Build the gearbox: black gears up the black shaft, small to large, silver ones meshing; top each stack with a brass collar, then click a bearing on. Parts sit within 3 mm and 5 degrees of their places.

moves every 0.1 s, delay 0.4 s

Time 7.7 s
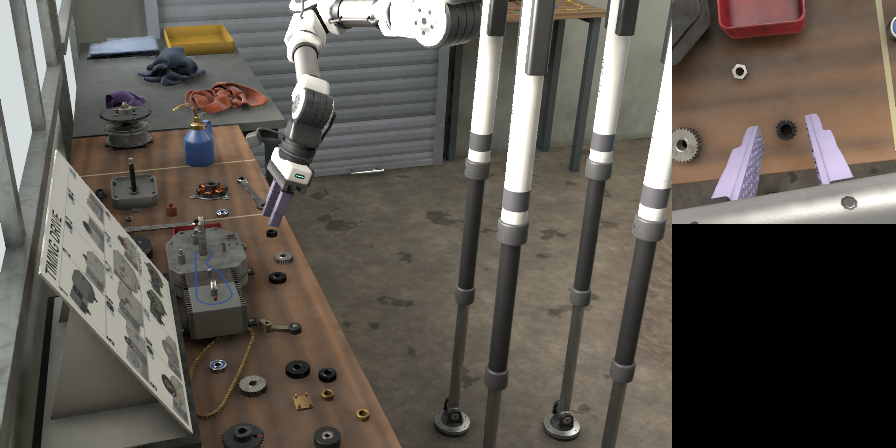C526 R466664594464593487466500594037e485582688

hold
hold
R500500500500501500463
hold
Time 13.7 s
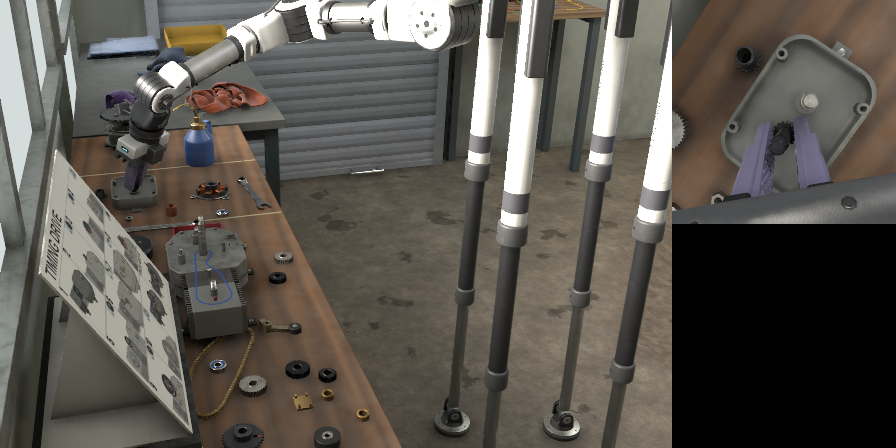C526 R389664636466593518546500589017e477583679

hold
hold
R500502500
R500501500500500500513
hold
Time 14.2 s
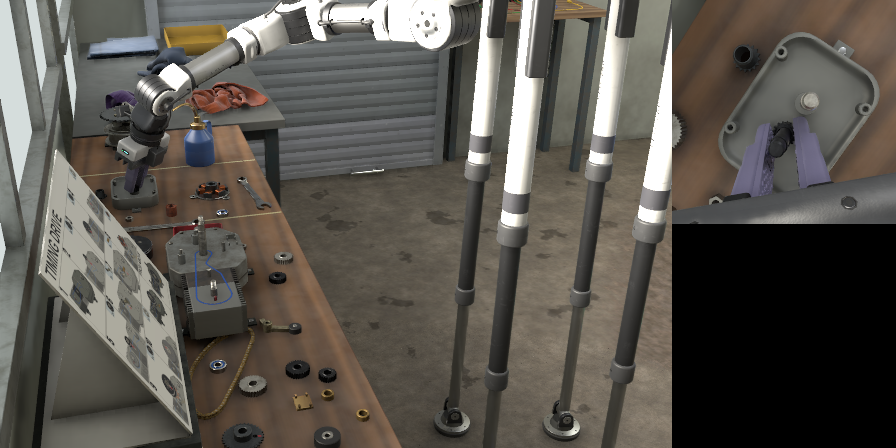C526 R389665636466593518546500589017e477583679

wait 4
R500498499
R503487498
R507474496
R511461495
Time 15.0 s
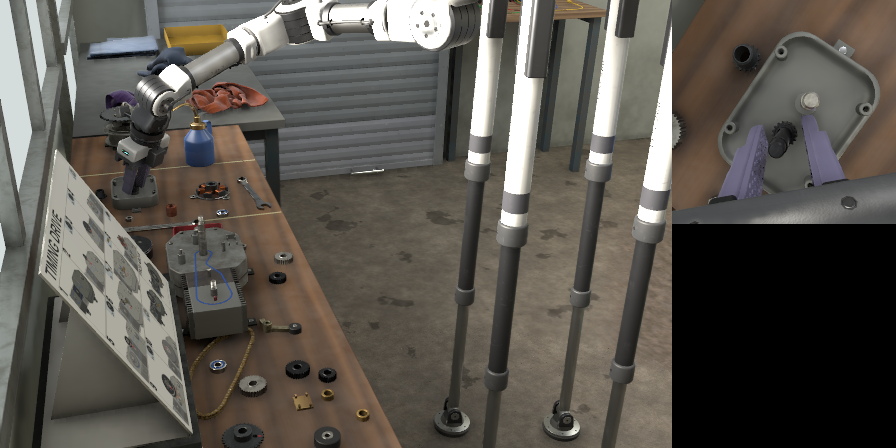C526 R389665636466593518546500589030e477583679

R511455493500499500530
R503465488500494500500
R494481484501489501500
R488495482501485501500
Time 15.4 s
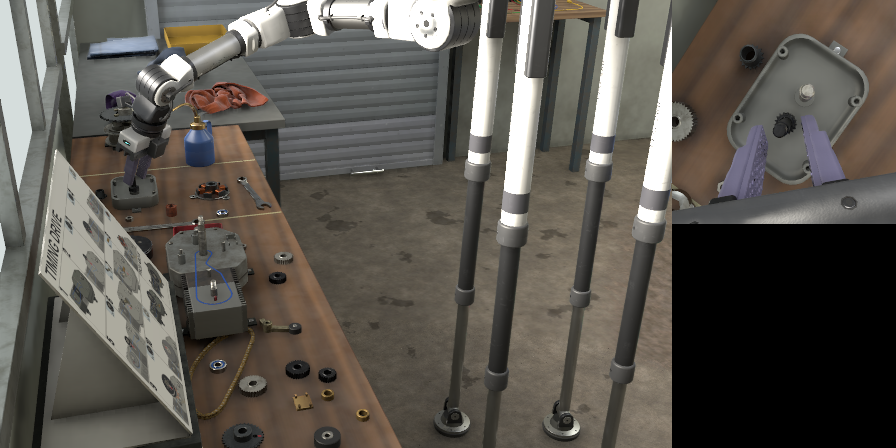C526 R391655634466592517546500589030e478577681

R485502483501483502500
R485505484500482502500
R486506485500482502500
R486506484500482502500
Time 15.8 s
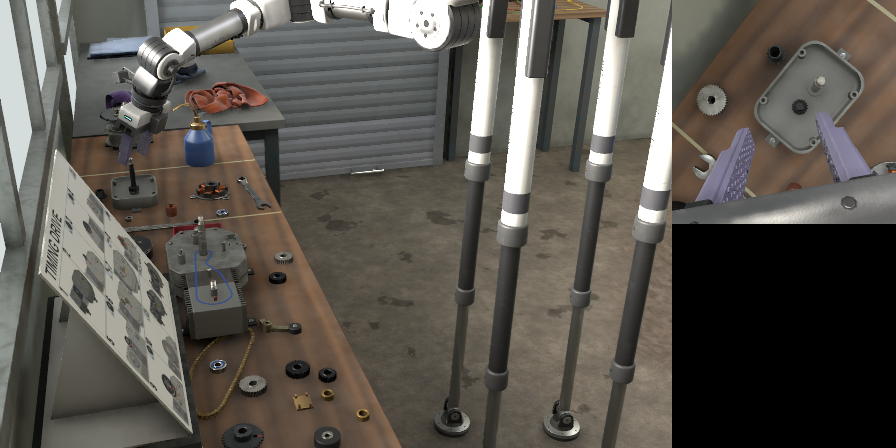C526 R390645628463592513532499595060e478572680

R486507484500482502500
R486509487500483502500
R486513490500483502500
R486516492499482502500
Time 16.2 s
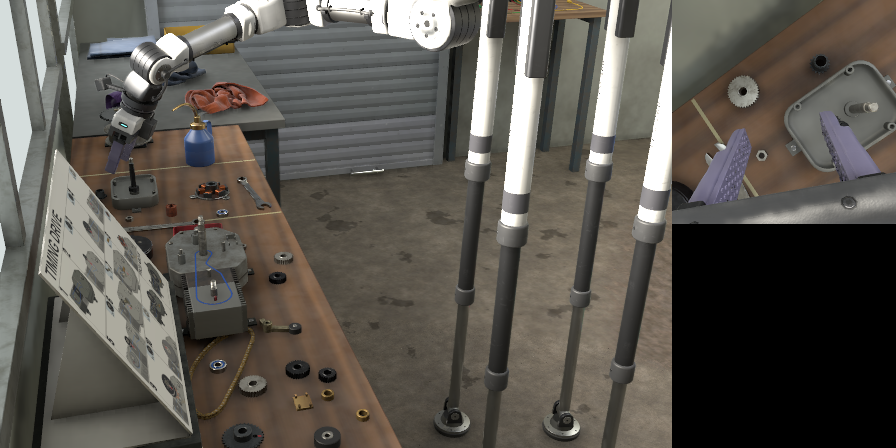C526 R384647621458591503506500600060e476574678

R487517493499482502500
R485518493499482502500
R484519492499483502500
R485519492500489502500
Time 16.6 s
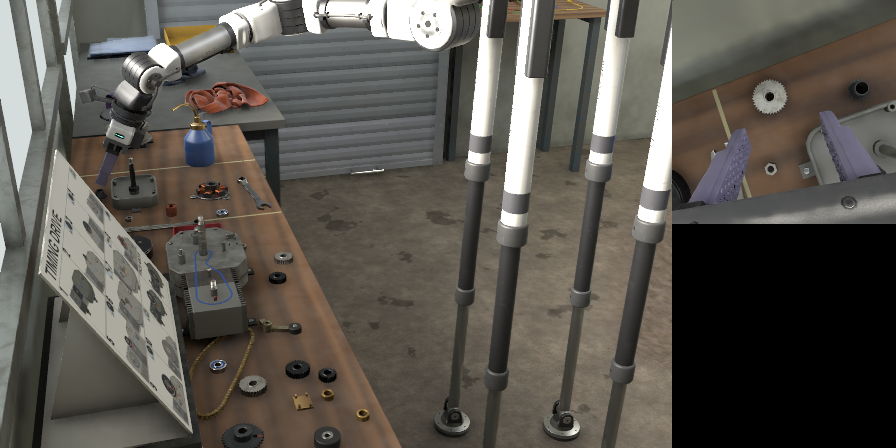C526 R378653616457590491479500598060e474579675

R487516494500495501500
R492510496
hold
hold
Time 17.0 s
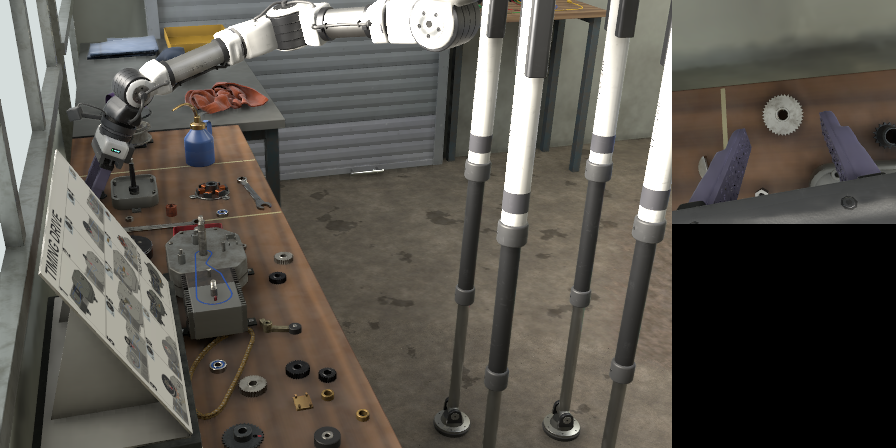C526 R371661613458588480458500591060e472586670

hold
hold
R499509499
R498517498
R498517498
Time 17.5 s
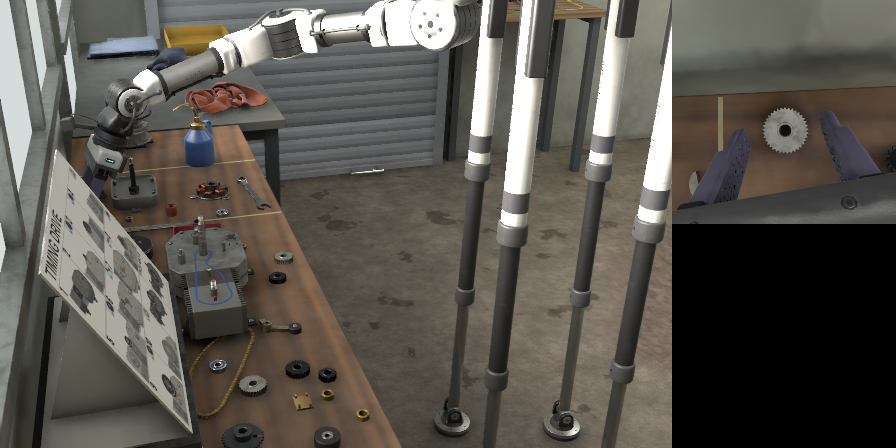C526 R369663612458588480457500590060e471588667

R499511499
R500505500
R500502500
hold
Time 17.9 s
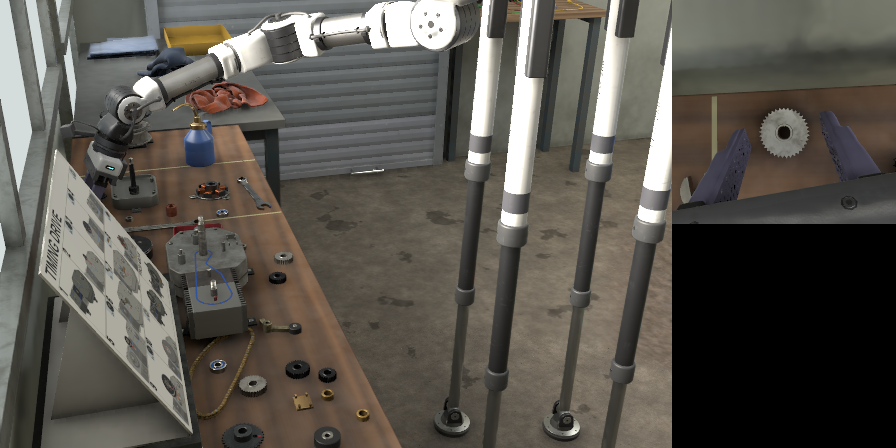C526 R369668611458588480457500590060e470591665

R500500500500500500460
R500499500500500500460
R500499500500500500460
hold
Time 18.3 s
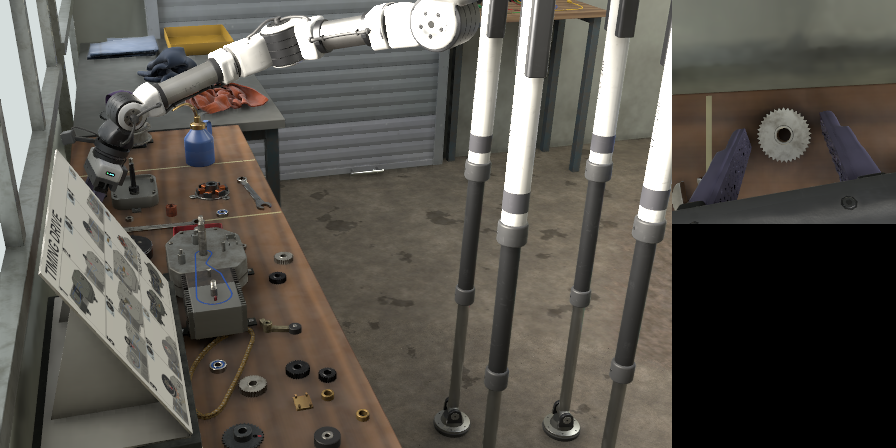C526 R369670611458588480457500590060e470592665

R500500500500500500460
R500500500500500500490
R500500500500500500490
R500500500500500500490
hold
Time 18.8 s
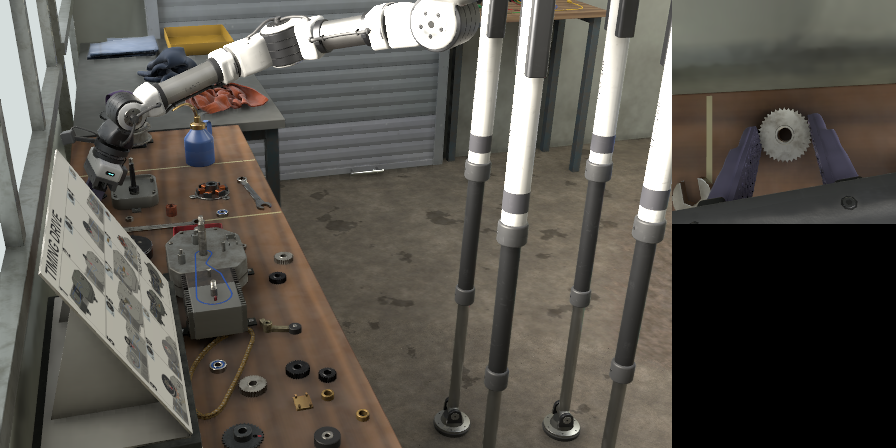C526 R369670611458588480457500590041e470592665

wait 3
R504488502
R509476506500498500500
R509469512500493500500
R508470518500487500500
R505476523500483500500
R503482527500482500500
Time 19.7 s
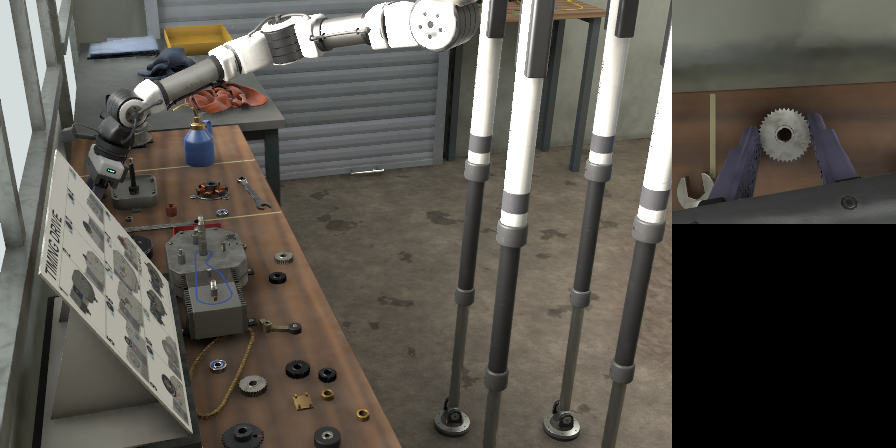C526 R371665612458588479456500590041e472589668

R504485528500482500500
R507486527500482500500
R510485526500482500500
R512485524500482500500
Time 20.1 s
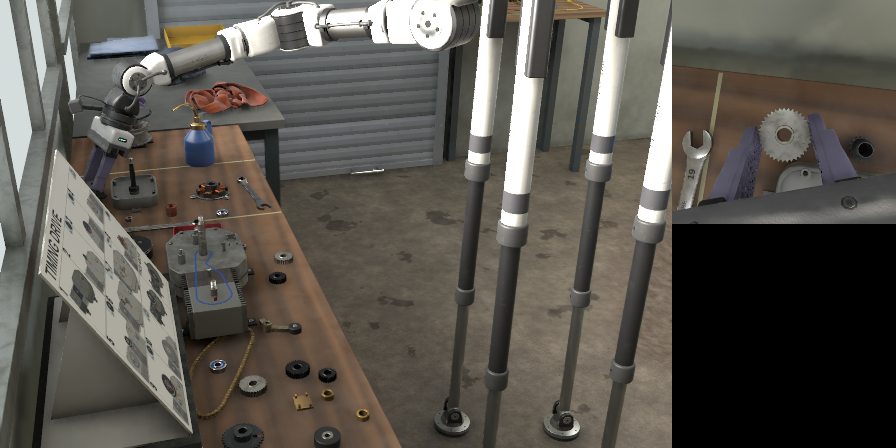C526 R373654622463588471437500577041e476586676

R515485523500482500500
R518486521500482500500
R521487521500483500500
R523491518500484499500
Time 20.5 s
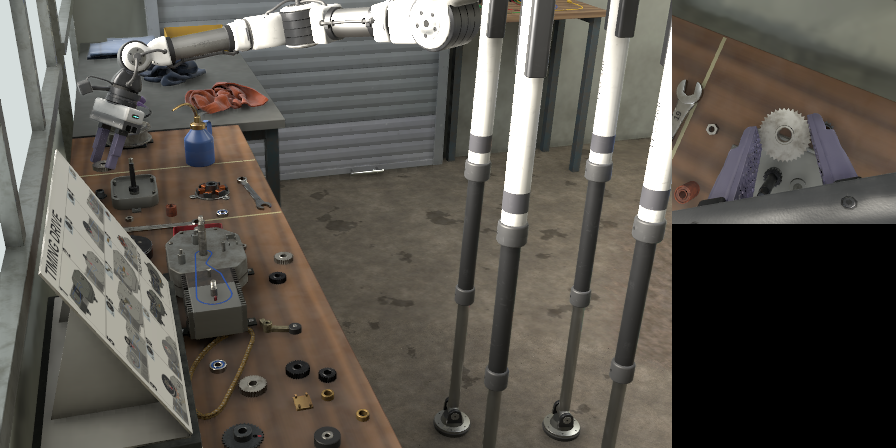C526 R377648633472588462418500558041e480586681

R515503510500489499500
R505514501
R501514498
hold
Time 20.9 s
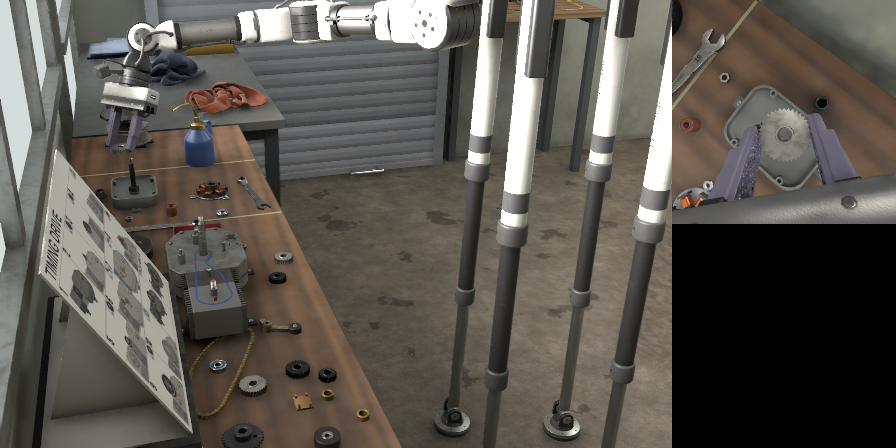C526 R385643642483588456406500535041e484585686

hold
hold
R499505500
R499511499
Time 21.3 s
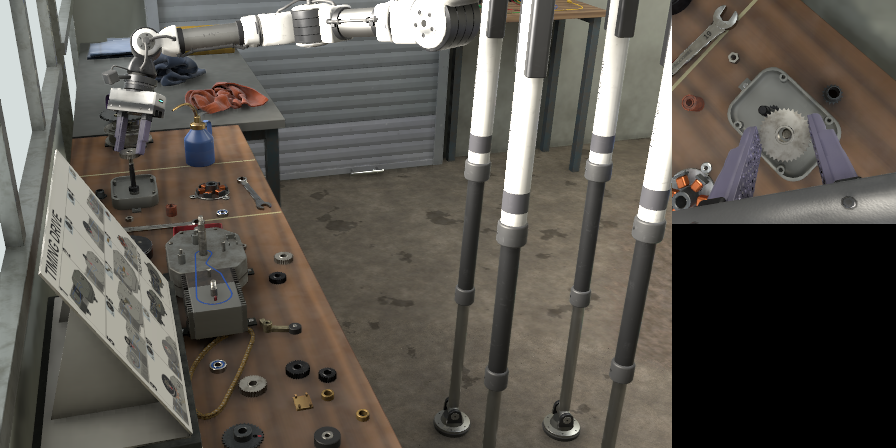C526 R387647643485588455405500532041e484587686

R499514499
R500513500
R501509500
hold
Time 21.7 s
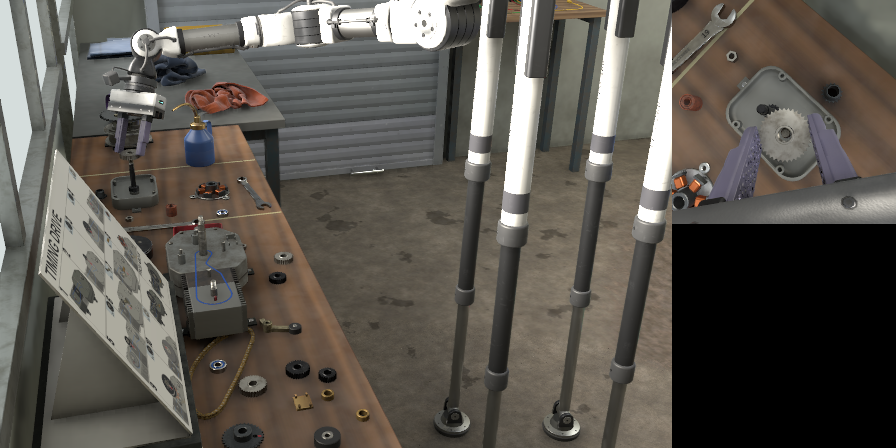C526 R387649642485588455405500532041e484588685

hold
R501504501
R501502500
R500500500
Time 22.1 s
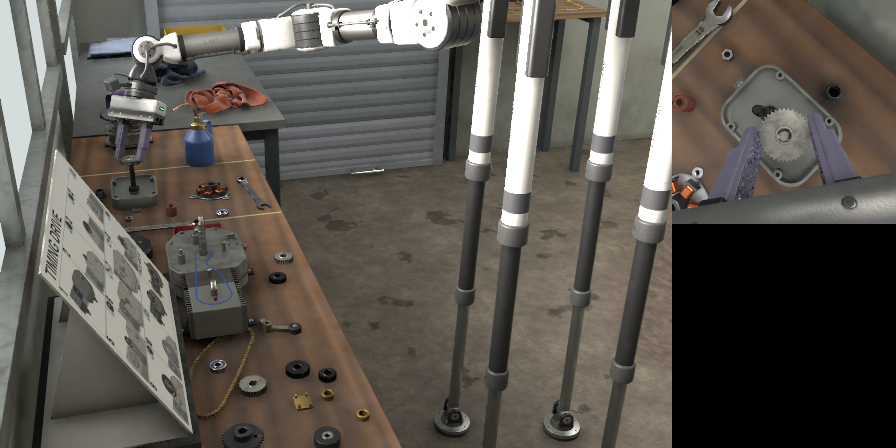C526 R387651642485588455405500532041e484589685

hold
R500503500
R501505500
R501506500
hold
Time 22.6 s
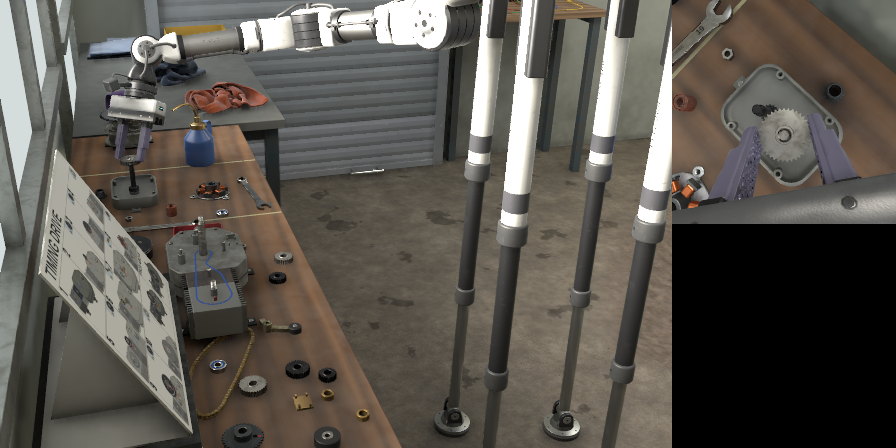C526 R387651642485588455405500532041e484589685

hold
R501503500
R501501500
R500500500
R500499501
R500502501
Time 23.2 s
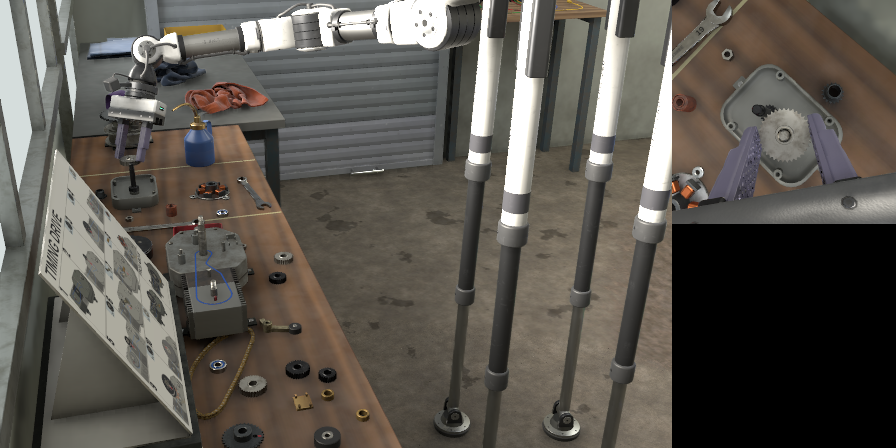C526 R387651642485588455405500532041e484589685

R500504501
R500505500
hold
hold
